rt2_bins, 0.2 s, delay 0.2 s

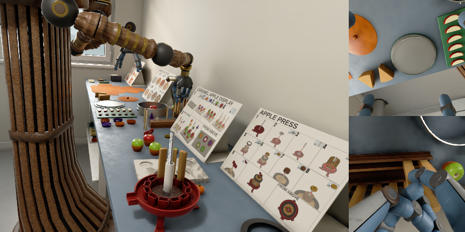R 602 377 124, -5 14 -99, 41 90 10, 0, tips 0 34 120, 17 -1 181, -1 19 181, 18 0 148. L 216 602 286, 0 0 -100, 71 -71 0, 195, tips 0 110 179, 110 0 179, 0 -110 179, -110 0 179. Base. Camera 495 -1229 479, 5 96 -28, 100 -2 9

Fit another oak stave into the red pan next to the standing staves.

0 126 127 157 128 128 128 255 128 128 129 134 126 130 126 130 129 128 128 128 128 128 128 128 128 128 0 128 128 128 128 128 128 128 128 128 128 128 128 128 128 128
